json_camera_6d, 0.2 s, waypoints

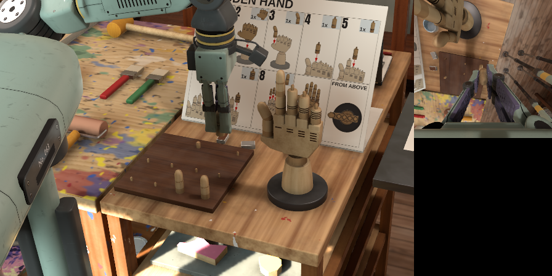R 22 -33 1206, 6 85 53, -23 52 -82, 14. Base. Camera 799, -6 -85 -53
{"arm": {"position": [0.022, -0.033, 1.206], "rotation": [0.972, 0.074, -0.224, -0.229, 0.523, -0.821], "gripper": 0.014}, "base": [0.000, 0.000, 0.000]}

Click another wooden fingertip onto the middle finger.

{"arm": {"position": [0.064, -0.054, 1.181], "rotation": [0.972, 0.070, -0.226, -0.228, 0.526, -0.819], "gripper": 0.000}, "base": [0.000, 0.000, 0.000]}
